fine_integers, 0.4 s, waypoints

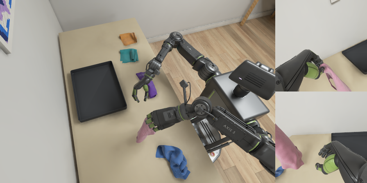R 486 -202 936, 13 70 -70, 99 -13 6, 28, tips 15 26 125, 21 68 126, 4 68 125, -13 69 122, -27 71 109. L 519 14 1156, 26 -27 -93, -96 -1 -27, 0, tips 15 -43 122, 21 -56 125, 4 -55 124, -12 -52 121, -28 -53 110. Base. Camera 669 256 1835, -17 -49 -85, -95 32 0
48625,-20230,93580,-18812,-16925,-8465,2759,1523,2567,12460,2096,6827,12555,396,6826,12529,-1257,6889,12170,-2734,7092,10936,51946,1374,115626,21511,-22065,5966,0,1470,-4305,12206,2074,-5624,12520,390,-5457,12383,-1249,-5187,12149,-2804,-5337,10951,0,0,0

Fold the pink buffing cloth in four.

48620,-20225,93582,-18799,-16923,-8434,2808,1536,2533,12466,2093,6871,12584,398,6844,12554,-1261,6941,12174,-2739,7146,10935,51946,1376,115630,21518,-22033,5950,0,1715,-5297,11807,2016,-4757,12209,402,-5274,12307,-1249,-5231,12150,-2801,-5332,10952,-1,-20,-2
